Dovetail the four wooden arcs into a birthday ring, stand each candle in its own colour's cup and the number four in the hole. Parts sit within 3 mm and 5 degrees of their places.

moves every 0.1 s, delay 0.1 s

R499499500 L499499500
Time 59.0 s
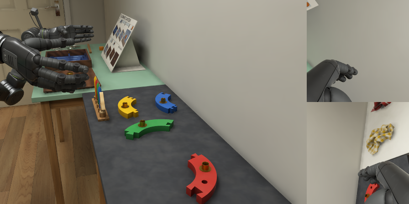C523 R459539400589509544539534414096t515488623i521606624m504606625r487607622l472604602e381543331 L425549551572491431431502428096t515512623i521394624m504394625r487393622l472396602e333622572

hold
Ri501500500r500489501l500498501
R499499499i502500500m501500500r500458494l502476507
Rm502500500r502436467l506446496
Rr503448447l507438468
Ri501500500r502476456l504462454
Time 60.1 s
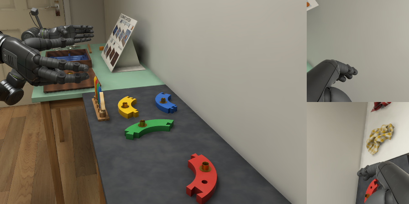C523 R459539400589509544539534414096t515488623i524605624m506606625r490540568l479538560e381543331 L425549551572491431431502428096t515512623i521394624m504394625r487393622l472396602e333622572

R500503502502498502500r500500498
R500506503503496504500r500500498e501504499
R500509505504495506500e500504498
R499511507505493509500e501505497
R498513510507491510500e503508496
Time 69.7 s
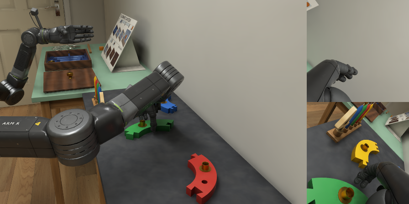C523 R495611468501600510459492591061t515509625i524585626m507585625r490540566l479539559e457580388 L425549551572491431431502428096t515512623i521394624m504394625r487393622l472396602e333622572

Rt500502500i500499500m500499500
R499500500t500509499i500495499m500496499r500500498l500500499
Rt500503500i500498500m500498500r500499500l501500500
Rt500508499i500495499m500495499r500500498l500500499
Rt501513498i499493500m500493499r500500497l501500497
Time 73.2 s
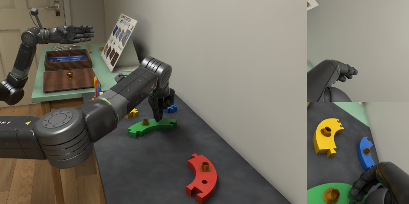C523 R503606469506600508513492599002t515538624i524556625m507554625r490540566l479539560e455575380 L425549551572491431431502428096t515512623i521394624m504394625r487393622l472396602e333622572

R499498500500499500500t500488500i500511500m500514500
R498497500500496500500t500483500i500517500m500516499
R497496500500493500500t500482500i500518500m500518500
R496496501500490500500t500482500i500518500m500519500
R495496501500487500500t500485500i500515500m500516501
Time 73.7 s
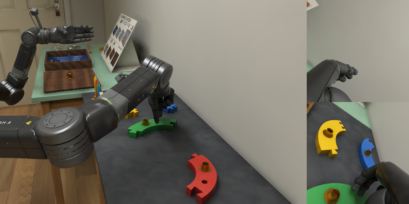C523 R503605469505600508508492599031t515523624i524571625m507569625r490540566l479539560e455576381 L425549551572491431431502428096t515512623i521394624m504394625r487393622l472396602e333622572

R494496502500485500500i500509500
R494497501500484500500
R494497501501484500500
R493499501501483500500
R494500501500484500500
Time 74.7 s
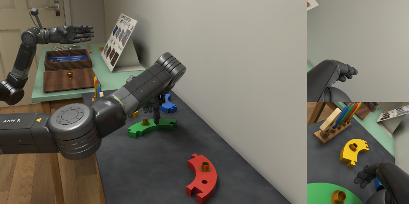C523 R499605470501599510464491593062t515508624i524585626m507585626r490540566l479539560e457578391 L425549551572491431431502428096t515512623i521394624m504394625r487393622l472396602e333622572

hold
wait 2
R499501499
R498504499
R499506499e500500500
R499506500
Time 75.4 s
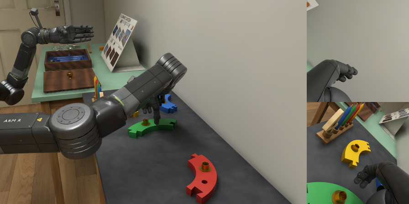C523 R498606470501599510462491592062t515508624i524585626m507585626r490540566l479539560e457578392 L425549551572491431431502428096t515512623i521394624m504394625r487393622l472396602e333622572

R499505500500500499500
R498505499
R499506499
R499505499
R499505499
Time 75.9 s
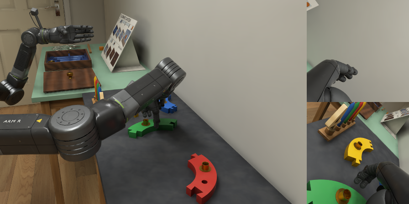C523 R498609470502600510462492592062t515508624i524585626m507585626r490540566l479539560e457579391 L425549551572491431431502428096t515512623i521394624m504394625r487393622l472396602e333622572

R499505499
R499505499t500505500i500495500m500495500
R499505500
R500503500
Rt500506500m500498499
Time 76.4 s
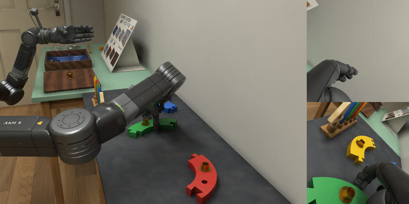C523 R498612470502599510462492592055t515512624i524581626m507581626r490540566l479539560e457580390 L425549551572491431431502428096t515512623i521394624m504394625r487393622l472396602e333622572

Rt500501500
R499499499
Rt500498500i500495500m500495500
hold
Ri500495500
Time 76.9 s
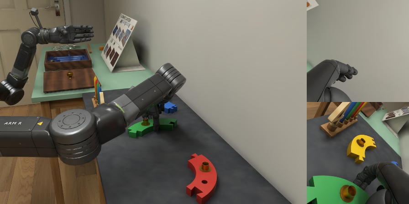C523 R498613470502599510462492592050t515514624i524579626m507578625r490540566l479539560e457581390 L425549551572491431431502428096t515512623i521394624m504394625r487393622l472396602e333622572

Ri500495500m500502500
Ri500494500
Rt500504500i500498500m500498500
Rt501513499i499496499m499493499r500500498l500501498
Rt501522497i499492498m499489498r500500497l501500497
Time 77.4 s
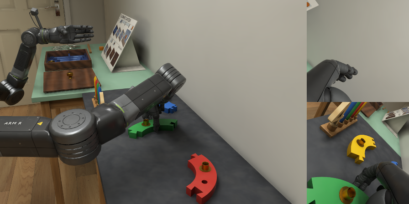C523 R498612470502599510462492592048t515512624i524573626m507577625r490540566l479539560e457581390 L425549551572491431431502428096t515512623i521394624m504394625r487393622l472396602e333622572

Rt502523496i499490497m500490497l501500497
Rt502523495i499487497m500489497r500500497l501501497
R499496500t502523496r500500497l501501497
R499492499
R499487499500502500500r500500497l500500498
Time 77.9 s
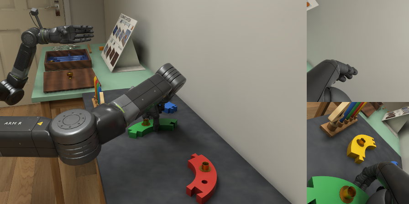C523 R498612470502600510462492592044t515515624i524574625m506574625r490540562l479540555e457581390 L425549551572491431431502428096t515512623i521394624m504394625r487393622l472396602e333622572

R500485499500504500500
R502485500500508500500r500501497l500500498
R505487500500513500500
R507490499500517500500
R508495499500520500500r500501498l500501499
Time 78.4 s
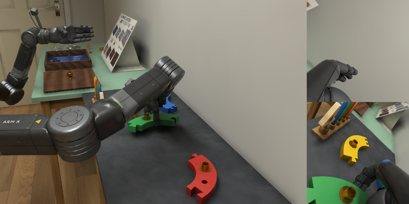C523 R500607470503600509471492595044t515515624i524573625m506574625r490541558l479540552e457578389 L425549551572491431431502428096t515512623i521394624m504394625r487393622l472396602e333622572

R509498499500522500500e497495487
R509499499500523500500e497494488
R509498499501522499500r500502499l500501499e497494488
R509498500501522499500e498495492
R509498500500522500500e498493495
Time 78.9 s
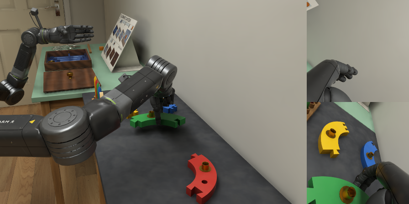C523 R504606470506600508506492599044t515515624i524573625m506574625r490542556l478541551e455576383 L425549551572491431431502428096t515512623i521394624m504394625r487393622l472396602e333622572

R509498500500523500500
R509498499500522500500
R509498499500522499500
R509498499500522500500
R509498500500523500500
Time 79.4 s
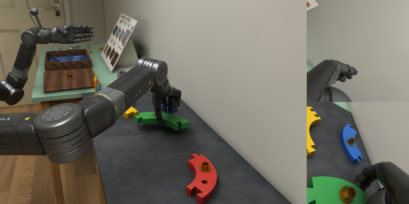C523 R509606470508600505541492591044t515515624i524573625m506574625r490543556l478542551e454573381 L425549551572491431431502428096t515512623i521394624m504394625r487393622l472396602e333622572

R509499500500523500500
R509498500500522499500
R509498500500522500500e500490510
R509498499500522500500
R509498499500523500500
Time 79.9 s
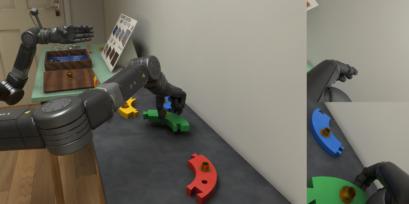C523 R514606470510600502571492570043t515515624i524573625m506574625r490543556l478542551e454569383 L425549551572491431431502428096t515512623i521394624m504394625r487393622l472396602e333622572

R509499499500523500500
R510498500500523500500
R509498500500522500500
R509498499500522500500
R509499499500522499500e501493523
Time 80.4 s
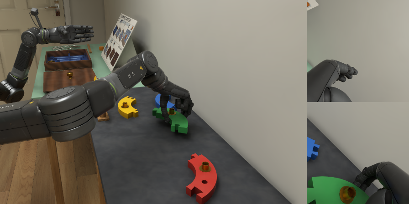C523 R519606469509600499591492540043t515515624i524573625m506574625r490543556l478542551e455566390 L425549551572491431431502428096t515512623i521394624m504394625r487393622l472396602e333622572

R509499499500522499500
R509499499499522500500
R509497499500522500500
R509498499500522500500
R509500499500521500500
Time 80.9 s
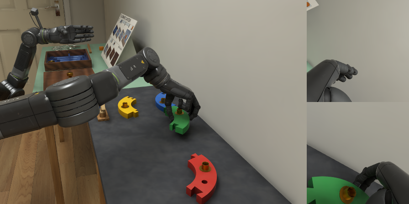C523 R524606469508600495600492505043t515515624i524573625m506574625r490543556l478542551e455563400 L425549551572491431431502428096t515512623i521394624m504394625r487393622l472396602e333622572

R508502499500519500500
R505505499500514500500
R503506499499509500500
R501506499499505500500
R501504499
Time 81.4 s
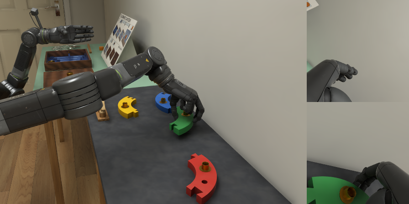C523 R527608469506600493597492478043t515515624i524573625m506574625r490543556l478542551e455564411 L425549551572491431431502428096t515512623i521394624m504394625r487393622l472396602e333622572

R500502499
hold
hold
R499499499
R499500499
R498502499
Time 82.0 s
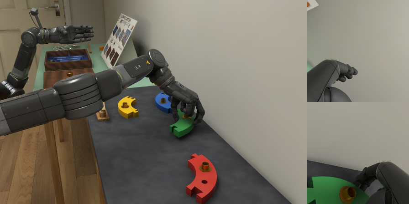C523 R527610469507599492597492476043t515515624i524573625m506574625r490543556l478542551e455565412 L425549551572491431431502428096t515512623i521394624m504394625r487393622l472396602e333622572

R498504499
R498505499500500501500e499501502
R499505499
R499504499
hold
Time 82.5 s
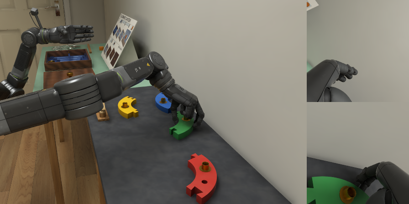C523 R527612469506600492597493476043t515515624i524573625m506574625r490543556l478542551e455565412 L425549551572491431431502428096t515512623i521394624m504394625r487393622l472396602e333622572

R499501499
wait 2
Rt500513498i499494499m500494499
R499499499t500501500i500499500m500499500
Rt500499500i500501500m500501500
Rt500499500i500501500m500502500
Rt500498500i500502500m500502500
Rt500498500i500503500m500502500
Rt500496500i500506500m500505500r500499502l500499501
Rt500499500m500505500r500498506l501498505
Rr500498504l500498504
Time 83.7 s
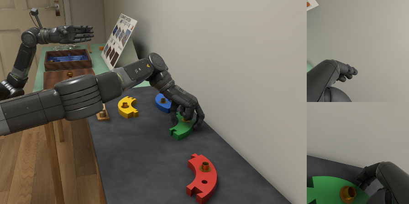C523 R527613469506600492597493476052t515511624i524578625m506578625r490543556l478542551e455566412 L425549551572491431431502428096t515512623i521394624m504394625r487393622l472396602e333622572

Rr500497504l501499506
Rt500501500r500498504
Rt500501500l501500504
Rl500500502
Rr500500502
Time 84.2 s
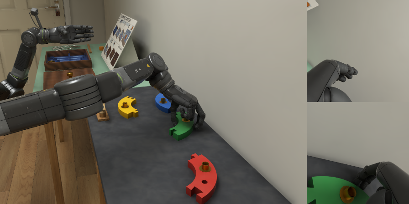C523 R527613469506600492597493476055t515511624i524581625m507582625r490539564l479539558e455566412 L425549551572491431431502428096t515512623i521394624m504394625r487393622l472396602e333622572

hold
R499498499t500498500i500503500m500503500r500501501
R499496499t500497500i500504500m500504500r500501501
R499492499
R496487501
R492482504500499500500
R484479510500497500500
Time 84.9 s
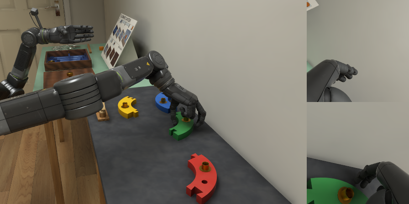C523 R527610469506600492597493476061t515509624i524585625m507585625r490540566l479539559e455565412 L425549551572491431431502428096t515512623i521394624m504394625r487393622l472396602e333622572

R477476515501496500500
R468477521501495500500e495486504
R460480527501494500500e494486505
R454484532501492499500e494486509
R451489535501491500500
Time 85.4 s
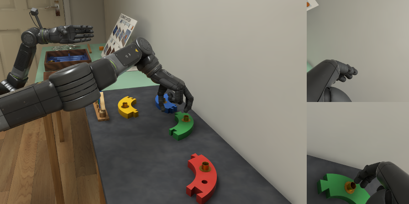C523 R515601477507600494598492482061t515509624i524585625m507585625r490540566l479539559e453559412 L425549551572491431431502428096t515512623i521394624m504394625r487393622l472396602e333622572

R450493535501491500500
R449497534502492500500
R449502535502492500500e494495520
R450505535502492500500
R453509532501492500500
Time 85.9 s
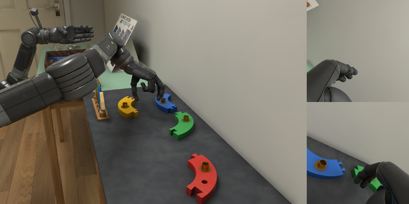C523 R492598495508600497600492496062t515509624i524585625m507585625r490540566l479539559e451555418 L425549551572491431431502428096t515512623i521394624m504394625r487393622l472396602e333622572

R458511528501493500500
R467511521501494500500
R475510516501495500500
R485507510
R492505505
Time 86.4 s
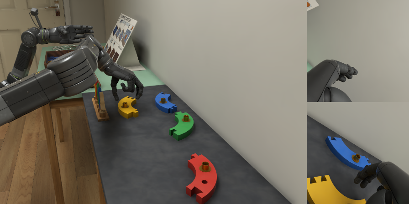C523 R475603508509600499599491506062t515509624i524585625m507585625r490540566l479539559e449556427 L425549551572491431431502428096t515512623i521394624m504394625r487393622l472396602e333622572

R497502501
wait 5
R500499498
hold
hold
hold
R500500499
R500502499
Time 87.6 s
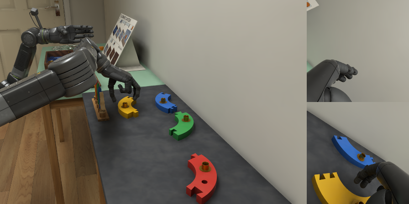C523 R473605510509600500599491507062t515509624i524585625m507585625r490540566l479539559e449557428 L425549551572491431431502428096t515512623i521394624m504394625r487393622l472396602e333622572

R500504499
R499505498e500501501
R499505498e500501501
R499505498e500501501
R499505499
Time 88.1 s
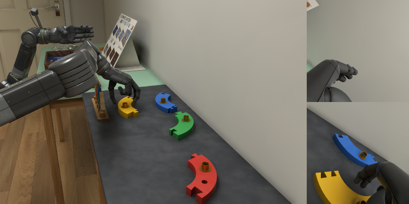C523 R473607510509600500599491507062t515509624i524585625m507585625r490540566l479539559e449557428 L425549551572491431431502428096t515512623i521394624m504394625r487393622l472396602e333622572

R499506499
R499505499
R500506499
R500505499t500501500i500499500m500499500
R500505499t500505500i500495500m500495500
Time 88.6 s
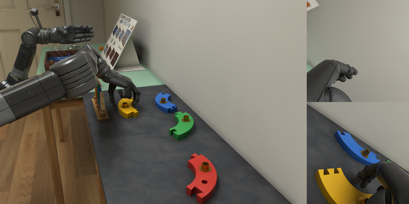C523 R472610510509600500599491507062t515509624i524585625m507585625r490540566l479539559e449558428 L425549551572491431431502428096t515512623i521394624m504394625r487393622l472396602e333622572

R500504499
Rt500502500i500499500m500499500
Rt500508500i499497500m500497500r500500499
R499499498t500502500r499500500
Rt500499500i500495500m500495500
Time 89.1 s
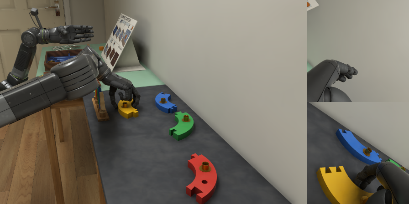C523 R473612510509600500599491507053t515513625i524581625m507582625r490540566l479539559e450559428 L425549551572491431431502428096t515512623i521394624m504394625r487393622l472396602e333622572

Ri500495500m500498500r500500501
R500499499t500507499i500497500m500497499r500500499
Rt501517497i499495499m500494498r500500497l501500498
Rt502524496i499492499m499491498
Ri499490498r500500497l501500497
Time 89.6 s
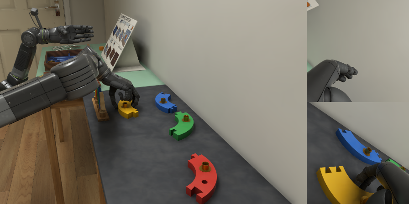C523 R473612510509600500599491507046t515516624i523577625m507577625r490540565l479539559e450559428 L425549551572491431431502428096t515512623i521394624m504394625r487393622l472396602e333622572

Rt501521496i499488498m499489498r500500497
Rl500500498
Rt501521496r500500497l500500498
Rm500489497l500500498
hold
R499498499r500501497l500501498
R499496499
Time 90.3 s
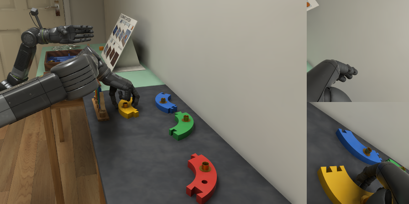C523 R473612510509600500599491507045t515517624i523577625m506577625r490540559l479540554e450559428 L425549551572491431431502428096t515512623i521394624m504394625r487393622l472396602e333622572

R500492498500499500500
R501488495500498500500r500501499l500501498
R503486491500495500500
R505485485500492500500
R508486479501488500500r500502499
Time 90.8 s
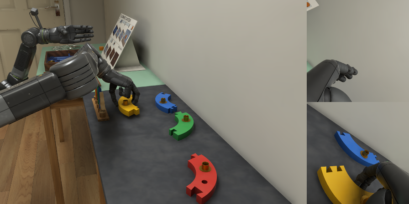C523 R473609508509600500599491512045t515517624i523577625m506577625r490541557l478541551e450558426 L425549551572491431431502428096t515512623i521394624m504394625r487393622l472396602e333622572

R511488472501484500500e510499457
R513492467500481500500e509500450
R514494463500479500500
R514496462500478500500
R515496462500478500500
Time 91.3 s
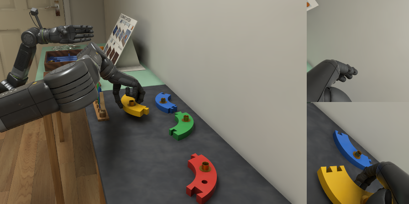C523 R479605494509600503592491539045t515517624i523577625m506577625r490543556l478541551e453558406 L425549551572491431431502428096t515512623i521394624m504394625r487393622l472396602e333622572

R516497463500478500500
R515496463500478500500
R515496462500478500500e494514453
R515496462500478500500e492513457
R515496463500478500500e491513462
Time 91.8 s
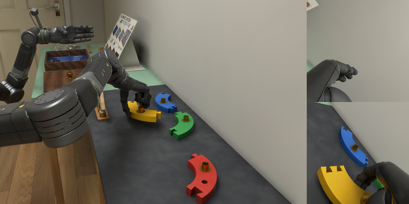C523 R486604477507600505572491569045t515517624i523577625m506577625r490543556l478541551e453564381 L425549551572491431431502428096t515512623i521394624m504394625r487393622l472396602e333622572

R515496463500477500500e491514467
R515496463500477500500
R514497463500478500500
R514498465500479500500
R512500470500482500500
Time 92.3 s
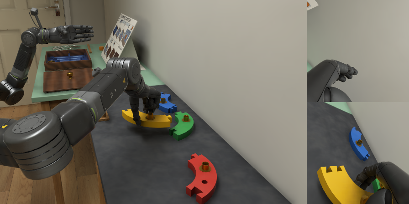C523 R492603459505600508543491590045t515517624i523577625m506577625r490543556l478541551e448571365 L425549551572491431431502428096t515512623i521394624m504394625r487393622l472396602e333622572

R509502476500485500500
R506504483500489500500
R504504489500492500500
R502504494
R500503497t500522495i500489498r499500500
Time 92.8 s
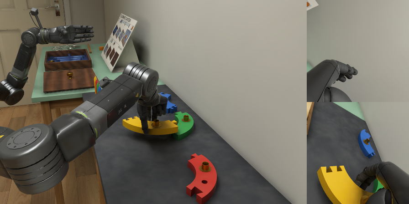C523 R496605450503600509524491597045t515517624i523577625m506577625r490543556l478541551e446575361 L425549551572491431431502428096t515512623i521394624m504394625r487393622l472396602e333622572

hold
hold
hold
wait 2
R498498501
R498498502
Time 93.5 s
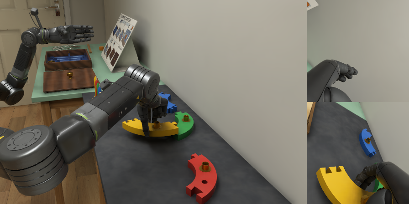C523 R496606450503600509523491597045t514517624i524576625m506577625r490543556l478541551e446576361 L425549551572491431431502428096t515512623i521394624m504394625r487393622l472396602e333622572

Rt502522496
hold
hold
hold
R499499500500501499500
R499500500
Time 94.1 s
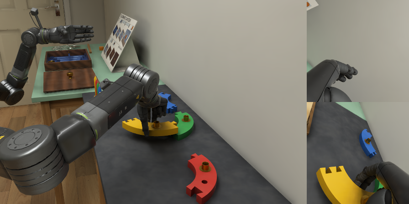C523 R496606450503600509523491597045t514517624i524576625m506577625r490543556l478541551e447576361 L425549551572491431431502428096t515512623i521394624m504394625r487393622l472396602e333622572

R499501500499502499500t503522495
R499502500499503499500
R499502500
R499503500
R499504500
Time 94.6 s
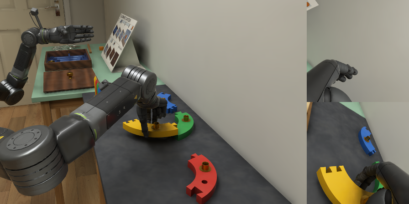C523 R496607451504600507527492596045t515517624i524576625m506577625r490543556l478541551e446576361 L425549551572491431431502428096t515512623i521394624m504394625r487393622l472396602e333622572

R499505500
R499505500
R499505500
R499505500
R499505500
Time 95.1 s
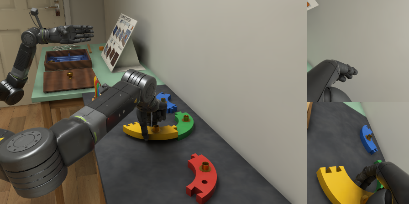C523 R496610451505600507527492596045t515517624i524576625m506577625r490543556l478541551e446577360 L425549551572491431431502428096t515512623i521394624m504394625r487393622l472396602e333622572

R499505500
R499504499
R499503499
R499501500e499497499
R499500500
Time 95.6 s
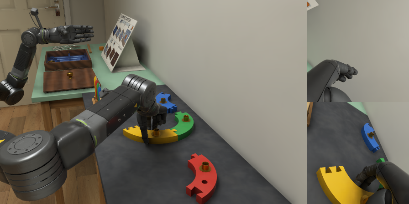C523 R496612450505600507527492596045t515517624i524576625m506577625r490543556l478541551e446578360 L425549551572491431431502428096t515512623i521394624m504394625r487393622l472396602e333622572

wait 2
R499500500t502515498i499493499m500493499
Rt500503500i500498500m500498500
R499499500t500499500i500501500m500501500
Rt500499500i500502500m500501500
Rt500499500i500502500m500502500
Rt500498500i500502500m500503500
Rt500497500i500503500m500504500
Rt500497500m500502500
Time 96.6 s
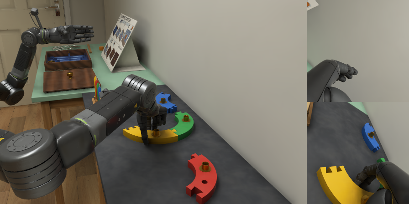C523 R496613451504600507527492596050t514514624i524579625m507579625r490543556l478541551e446577360 L425549551572491431431502428096t515512623i521394624m504394625r487393622l472396602e333622572

Rr500499504l500499503
hold
Rt501500500r500498507l501498506
Rr500500504l501499503
Rr500501503
